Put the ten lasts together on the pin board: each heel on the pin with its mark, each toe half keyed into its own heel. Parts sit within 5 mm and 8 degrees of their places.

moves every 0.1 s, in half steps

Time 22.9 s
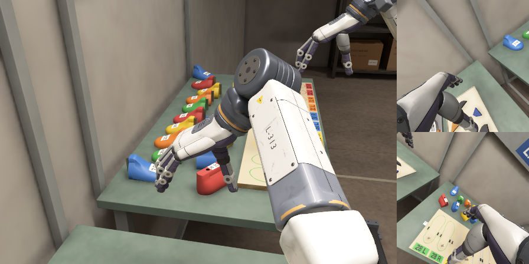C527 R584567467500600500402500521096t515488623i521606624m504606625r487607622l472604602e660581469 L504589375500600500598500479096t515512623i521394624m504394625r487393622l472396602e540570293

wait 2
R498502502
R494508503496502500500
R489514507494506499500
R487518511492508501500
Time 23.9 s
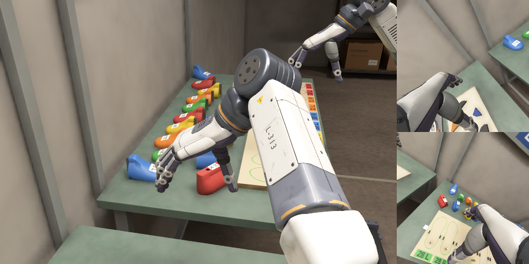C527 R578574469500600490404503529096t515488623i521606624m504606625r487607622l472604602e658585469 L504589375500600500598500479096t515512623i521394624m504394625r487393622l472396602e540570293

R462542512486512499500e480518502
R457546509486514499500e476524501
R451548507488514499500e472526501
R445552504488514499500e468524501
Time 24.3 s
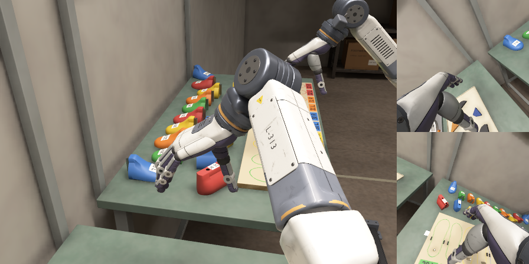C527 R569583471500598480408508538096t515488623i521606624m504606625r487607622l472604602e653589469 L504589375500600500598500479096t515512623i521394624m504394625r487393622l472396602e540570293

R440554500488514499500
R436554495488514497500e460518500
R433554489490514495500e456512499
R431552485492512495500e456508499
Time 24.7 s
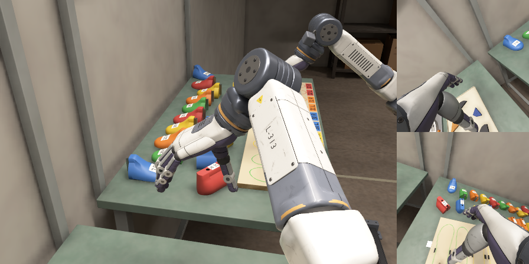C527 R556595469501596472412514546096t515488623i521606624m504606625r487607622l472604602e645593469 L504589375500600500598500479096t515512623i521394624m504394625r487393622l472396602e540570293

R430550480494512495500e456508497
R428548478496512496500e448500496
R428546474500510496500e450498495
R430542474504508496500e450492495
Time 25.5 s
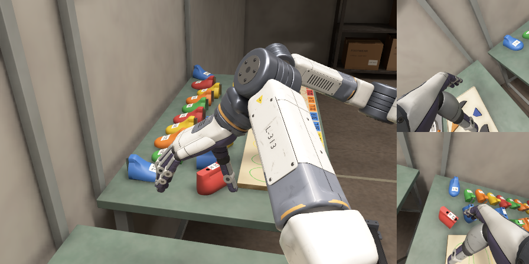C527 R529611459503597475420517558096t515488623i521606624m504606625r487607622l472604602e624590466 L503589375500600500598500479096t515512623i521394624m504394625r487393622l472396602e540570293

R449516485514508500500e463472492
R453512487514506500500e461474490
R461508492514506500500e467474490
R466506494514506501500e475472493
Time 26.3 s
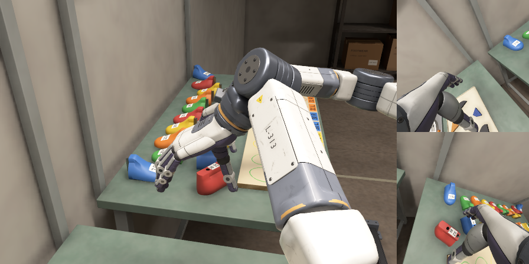C527 R513614457501600494426505567096t515488623i521606624m504606625r487607622l472604602e612579462 L504589375500600500598500479096t515512623i521394624m504394625r487393622l472396602e540570293

R485496504510502503500e488486495
R490496503506502503500e494486497
R496500502504502500500e496492498
R498498502
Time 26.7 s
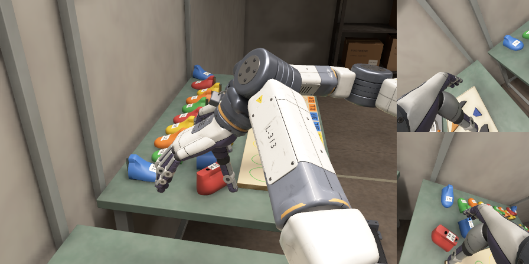C527 R511613458500600500427500568096t515488623i521606624m504606625r487607622l472604602e610576462 L503589375500600500598500479096t515512623i521394624m504394625r487393622l472396602e540570293

hold
hold
hold
R500504498t500505501i500495501m500494500r500494500l500496502 L497506488t500495501i500505501m500506500r500506500l500504502
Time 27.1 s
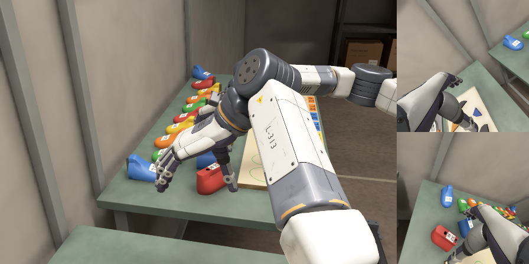C527 R511613458500600500427500569096t515488623i521605624m504606625r487606622l472604602e610576462 L504589375500600500598500479096t515512623i521395624m504394625r487393622l472396602e540570293

R500508498t500512501i500488501m500488500r500488500l500491505 L493514471t500489501i500512501m500512500r500512500l500509505
R498512500t500512501i500486501m500488500r500488500 L486524444t500488501i500514501m500512500r500512500
R498516500t500512500i500489500m500488500r500488500l500494503 L482532424t500487500i500511500m500512500r500512500l501506503
R500524498t500504500i500499500m500499500r500494500l501495502 L480540409t500495501i500501500m500501500r500506500l501505502
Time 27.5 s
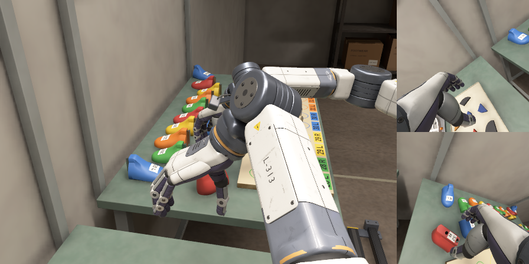C527 R511616458500600500427500568072t515503624i521590626m504591625r488591622l472595607e610577462 L501594363500600500598500479072t515497624i521410626m504409625r488409622l472405607e538574283

R502530498t501518500i500492500m500495500r500494500l501493502 L476544403t500481500i500508500m500505500r500506500l500507502
R500534500t500505500i500498500m500498500r500497500 L476544401t500495500i500502500m500501500l500505502
R500538500t501519499i500490500m500493500 L476544401t501482498i500510500m500507500
R500536500t499495500i500500499m500497500 L477546399t500506499i500500499m500503500e515532401
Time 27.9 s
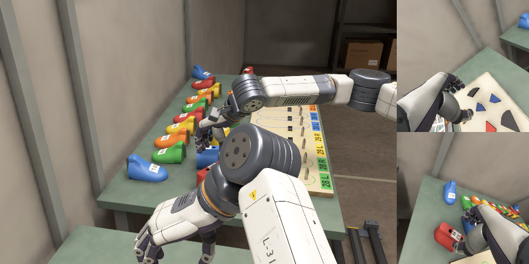C527 R511623458500600500427500568053t516517624i521583626m504587625r488587622l473588609e610580462 L496603343500600500598500479052t516482624i521417626m504413625r488413622l472411609e539583263

R500532500i500501500 L476544401i500499500e521528402
R500526500 L478542405e524526412
R502524500 L481538415e524520424
R500514502 L485528438e520514446
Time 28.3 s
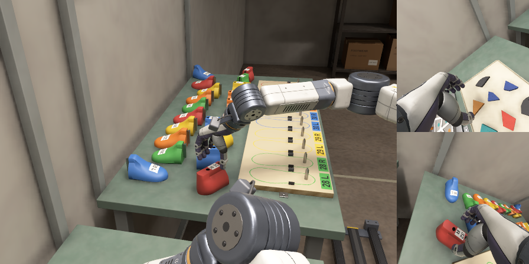C527 R511629458500600500427500569063t514508625i521586626m504586625r488587622l473588609e611582462 L492612324500600500598500479063t515492624i521414626m504414625r488413622l472411609e543588245

R500510502 L490518459
L496508481
R500502500
hold
hold
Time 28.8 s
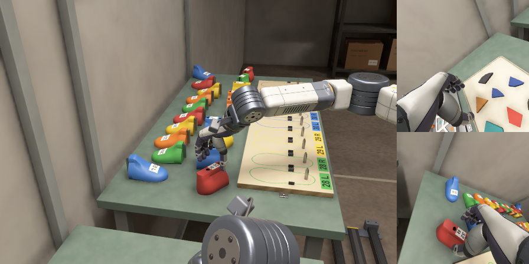C527 R511630458500600500427500569063t514508625i521586626m504586625r488587622l473588609e611582462 L492613320500600500598500479063t515492624i521414626m504414625r488413622l472411609e546589240

R498518500t501510500i500489500m500488500r500488500l500487500
R498536500
R500536502t500510500i500489500m500488500r500488500l500489500
R500522502t500510500i500487500m500487500r500488500l500488500
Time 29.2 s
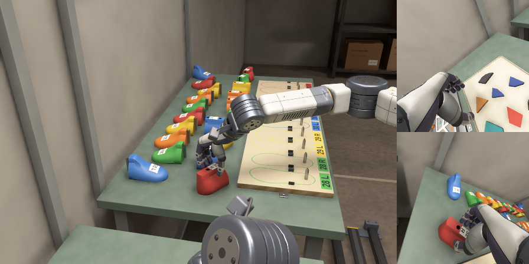C527 R511635458500600500427500568043t515517625i521575626m504574625r488575622l473576609e610584462 L492613320500600500598500479063t515492624i521414626m504414625r488413622l472411609e545589241

Rt500510500i500487500m500488500r500488500l500488500
R500502498t500511500i500493500m500494500r500493500l500495500 L500500498
Rt500503499i500496499m500499499r500493500l500495500
Rt501514496i500491497m500497498
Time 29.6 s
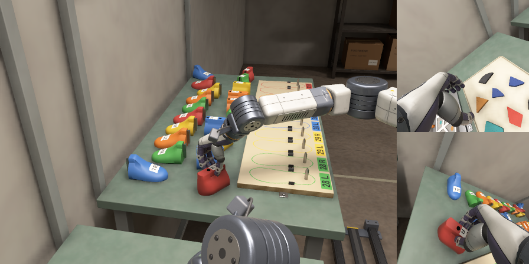C527 R511636458500600500427500569025t515526625i521565626m504565625r487563622l473564609e610585462 L492613320500600500598500479063t515492624i521414626m504414625r488413622l472411609e546589240

Rt503529488i499483493m500492496r500495498
R500498500t504538482i499478491m500490496r501493498
R500486500t504537483r501494498e500490500
R500468500t503537483i499475491m501488496l500497500e504480502
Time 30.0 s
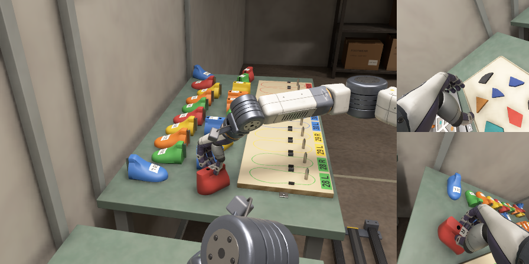C527 R511634458500600500427500568021t517529624i521565625m504564624r488562622l473562609e610584462 L492613320500600500598500479063t515492624i521414626m504414625r488413622l472411609e546589240

R500438500r500494498
R500416500l500498500
R498400500t502536484m500489496
R500406500t501533485i500477491m500490496
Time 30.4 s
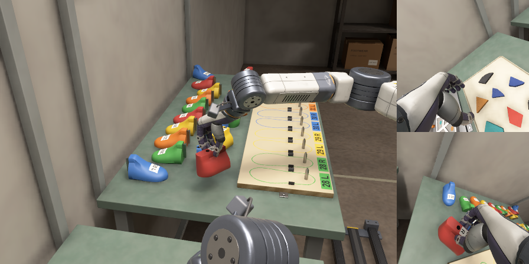C527 R511620458500600500427500569021t517528624i520565626m504563625r487561622l473560609e610579462 L492613320500600500598500479063t515492624i521414626m504414625r488413622l472411609e545590240

R502428498t501531487i500478492m500491496
R500454498t500529489i500480493m501492497
R500478500502500500500t500528489i499481493r501496498
Rt500527490m501493497
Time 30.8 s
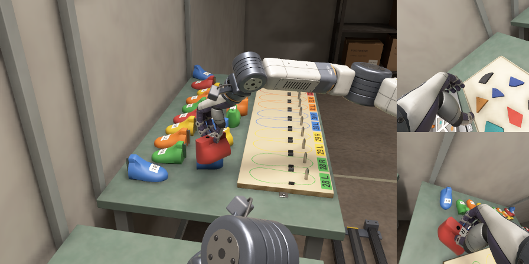C527 R511609458500600500427500568021t517528624i521564626m504563625r487561622l473560609e609576461 L492613320500600500598500479063t515492624i521414626m504414625r488413622l472411609e545590240

Rt499526490i499482493
Rr500497499
Rt499528490
Rt501532487i499480493m500492497r500496499 B500499500
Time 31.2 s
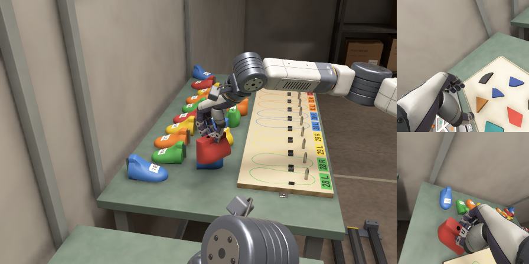C527 R511609458500600501427499568021t515527624i521564625m504563625r487561622l473560609e609576461 L492613320500600500598500479063t515492624i521414626m504414625r488413622l472411609e545590240

Rt502535485i499479492m500491496r501495498 B500496499
B500491498
Rt502534486 B500486497
B500481497
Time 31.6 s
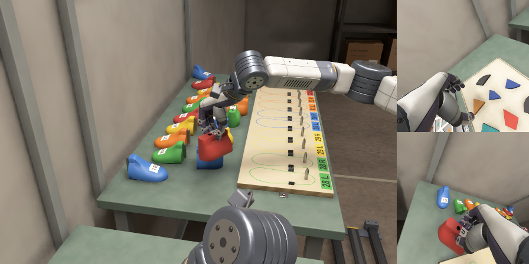C527 R512609463500600501428499569021t516527624i521564626m504563625r488561621l473560609e611576465 L492614325500600500598500478063t515492624i521414626m504414625r488413622l472411609e546590244

B500477496
B500473495
Rt501533487i500480493r500496499 B500469494
B501464493
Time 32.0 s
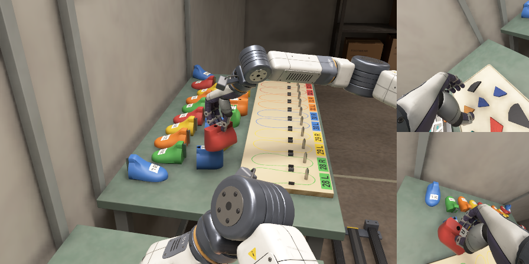C527 R517609477500600501429499570021t515527624i522564626m504563625r488561622l473560609e615576476 L495614339500600500597500477063t515492624i521414626m504414625r488413622l472411609e547590257

B501460492
Rt501532488i498481493m501492497r501495498 B501456491
B501452491
Rt501530489i498482493 B502448490
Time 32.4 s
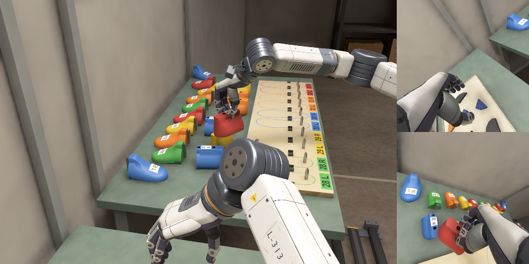C527 R525609500500600501430499572021t515527624i521564626m504563625r488561622l473560609e622576495 L499614363500600500597500474063t515492624i521414626m504414625r488413622l472411609e549590278

B503445489
B503442488
B503439488
B504436488
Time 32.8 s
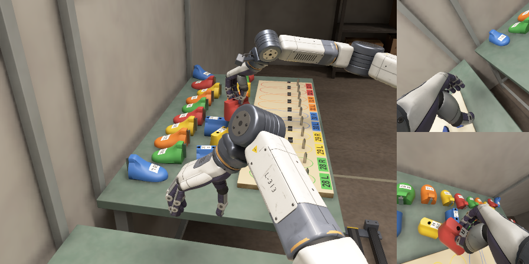C527 R534610525500600501433499574021t515527624i520564626m504563625r488561621l473560609e632576521 L504614389500600500596500471063t515492624i521414626m504414625r488413622l472411609e551590306

B505434488
B506431487
B507429486
B508426486
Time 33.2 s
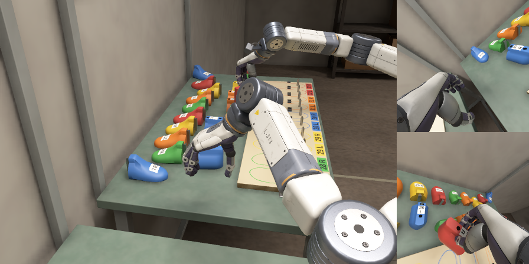C527 R547609563500600501436499577021t515527624i520564626m504563625r488561621l473560609e644576550 L511614428500600500594500467063t515492624i521414626m504414625r488413622l472411609e555590338

B509425486
B509426485
B510424485
B512424485
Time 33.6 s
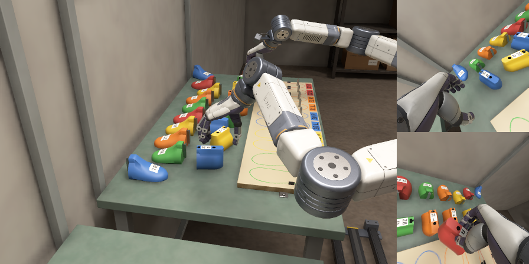C527 R559610595500600501439499579021t515527624i520564626m504563625r488561621l473560609e657576583 L518613462500600500593500464063t515492624i521414626m504414625r488413622l472411609e558590375

B513424485
B513424485
B513425486
B514426486
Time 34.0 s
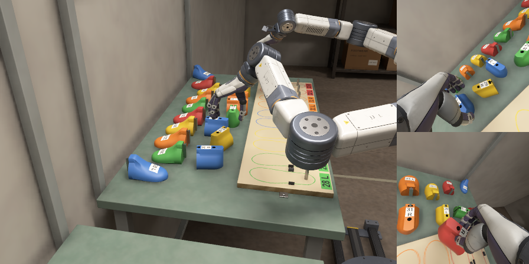C527 R574610637500600501443499582021t515527624i520564626m504563625r488561621l473560609e670576616 L527613506500600500591500459063t515492624i521414626m504414625r488413622l472411609e562590413

B515427486
B516428486
B516430486
B516432486
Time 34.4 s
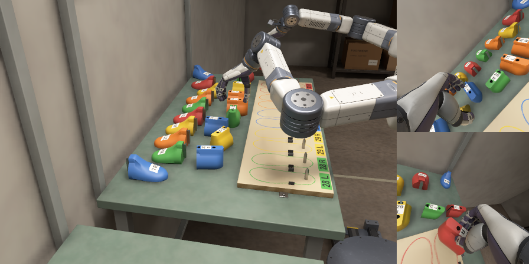C527 R587610672500600501446500584021t515527624i520564626m504563625r488561621l473560609e682576647 L535614543500600500589500455063t515492624i521414626m504414625r488413622l472411609e567590448

B516435487
B517436487
B517439488
B516442489
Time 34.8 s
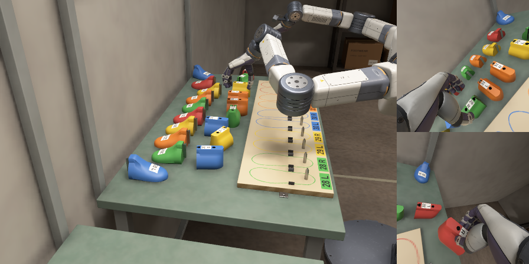C527 R600610703500600501450500586021t515527624i520564626m504563625r488561621l473560609e693576675 L542614576500600500588500452063t515492624i521414626m504414625r488413622l472411609e570590481

B515446489
B515450489
Rt500530489r500496499 B515453490
B514456491
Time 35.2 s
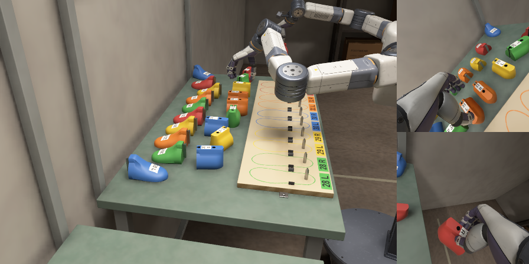C527 R609609725500600501452499588021t515527624i520564626m504563625r488561622l473560609e703576697 L547613600500600500586500450063t515492624i521414626m504414625r488413622l472411609e574590507

B513460492
B512464493
B511468494
B510472494
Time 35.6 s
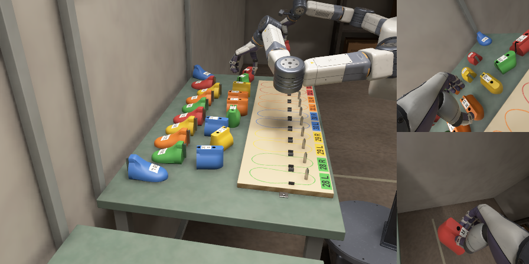C527 R616610745500600501454499589021t515527624i520563626m504563625r487561622l473560609e709576713 L552613621500600500585500448063t515492624i521414626m504414625r488413622l472411609e576590526

B508476495
B507481496
B506486497
B503490498
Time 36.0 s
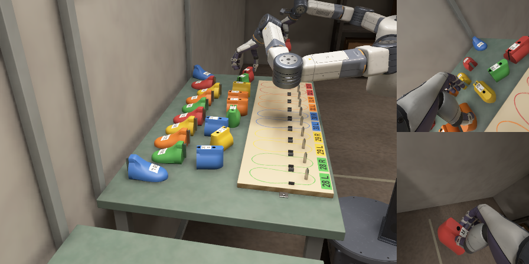C527 R620610754500600500455500589021t515527624i520563626m504563625r487561622l473560609e713576722 L554613630500600500585500447063t515492624i521414626m504414625r488413622l472411609e577590537

B501494499
hold
hold
hold
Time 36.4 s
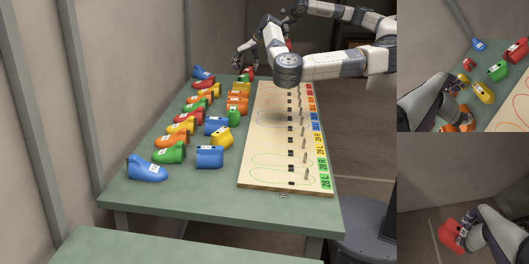C527 R621610755500600501455499589021t515527624i520563626m504563625r487561622l473560609e714576724 L555613632500600500585500447063t515492624i521414626m504414625r488413622l472411609e578590538

hold
hold
R502498484500486500500
R500498464500470500500
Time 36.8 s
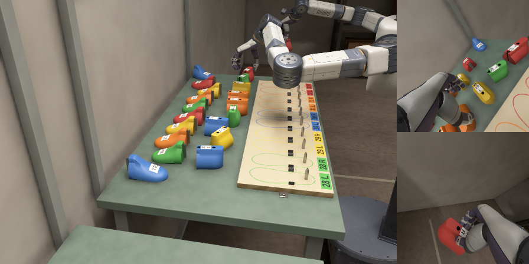C527 R620610753500600501450499586021t515527624i520563626m504563625r487561622l473560609e714576724 L555614632500600500585500447063t515492624i521414626m504414625r488413622l472411609e578590538

R499498436500450500500
R499496415500432500500
R500498405500422500500
R500498403500420500500
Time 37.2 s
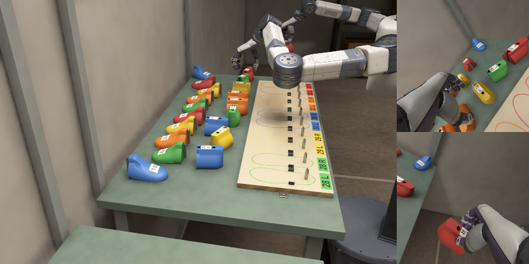C527 R621610736500600501416499554021t515527624i520563626m504563625r487561622l473560609e722578724 L555613632500600500585500447063t515492624i521414626m504414625r488413622l472411609e578590538

R499500401498420500500e526500499
R497498399498418500500
R499498401498418500500
R499498399498416500500
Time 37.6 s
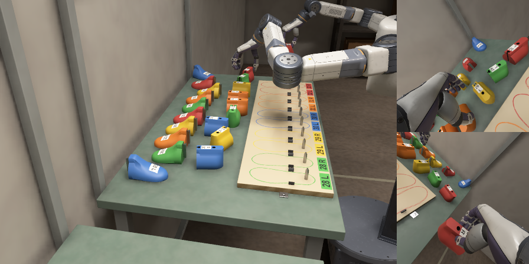C527 R621610716500600501400500499021t515527624i520563626m504563625r487561622l473560609e725578724 L555613632500600500585500447063t515492624i521414626m504414625r488413622l472411609e578590538

R499498401500418500500
R496498403500420500500
R497498401498420500500i501482494m500491496r500495498
R497500399498418498500
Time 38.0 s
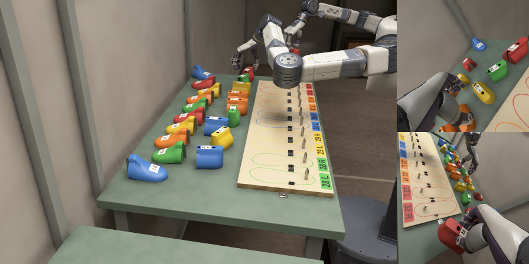C527 R621610695499600501417500444021t515527624i522563626m504563625r487561622l473560609e719581724 L555613632500600500585500447063t515492624i521414626m504414625r488413622l472411609e578590538

R499500401498418498500e436504497
R498502403498418500500t501529489i498484494e430502493
R499504401500418500500t501529490i498485495m500492497
R498512403500422500500
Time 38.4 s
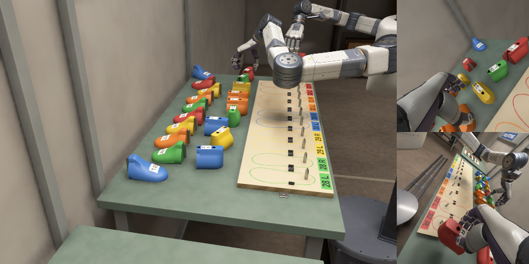C527 R621611675499600501461500408021t515526624i522563626m504562625r487561622l473560609e704582722 L555613632500600500585500447063t515492624i521414626m504414625r488413622l472411609e578590538

R497528413500440498500
R498542427500462500500t501528490
R501546456500482500500
R502540482
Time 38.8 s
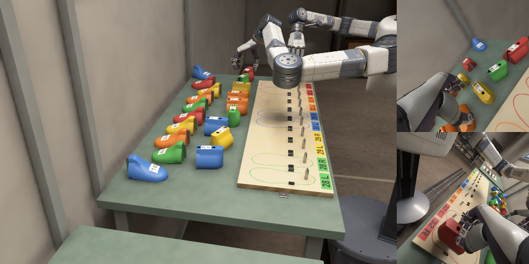C527 R621619663500600501485501401021t515527624i522563626m504562625r487561622l473560609e694587719 L555613632500600500585500447063t515492624i521414626m504414625r488413622l472411609e578590538

R500524500
hold
hold
hold
R500504500498498498500
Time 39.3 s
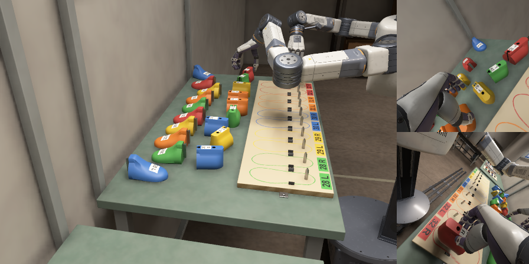C527 R620621663500600500485500401021t515527624i522563626m504562625r487561622l473560609e694588719 L555613632500600500585500447063t515492624i521414626m504414625r488413622l472411609e578590538

R498510502496498496500
R498522502
R498530502e504508500
R500536500e506512501
